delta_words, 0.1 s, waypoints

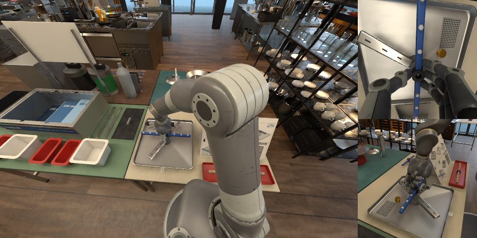R -91 685 426, 0 99 12, 8 -12 99, 26, tips 0 -24 175, 30 18 177, 0 26 178, -30 19 177. Base. Camera 789, 0 78 63, 100 0 0

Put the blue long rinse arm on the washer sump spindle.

R down 22 tipaway 0 close 15t500512496i500496499m500487496r500496499 B500500500
